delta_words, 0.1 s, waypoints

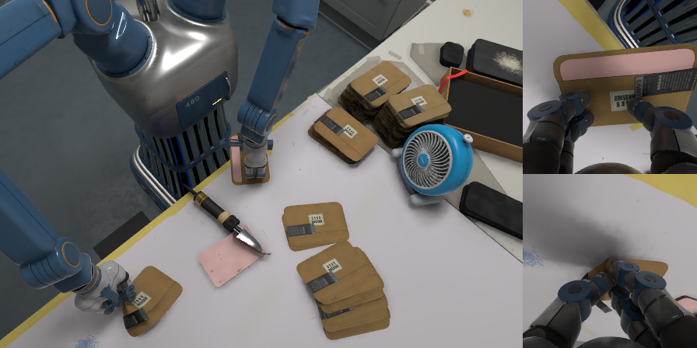R -266 825 81, 27 95 -15, 52 -1 86, 0, tips 0 -8 116, 17 10 119, -17 8 120. L 31 842 444, 0 100 1, -6 -1 100, 41, tips 0 32 116, 14 -31 117, -16 -31 117. Camera 1626, 6 90 43, 100 -6 0

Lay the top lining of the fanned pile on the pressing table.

R left 8 down 12 near 10 tipaway 0t500505497i499495498m501496498 L left 1 down 2 away 1 tipaway 0 open 1t500501500i501501500m500502500
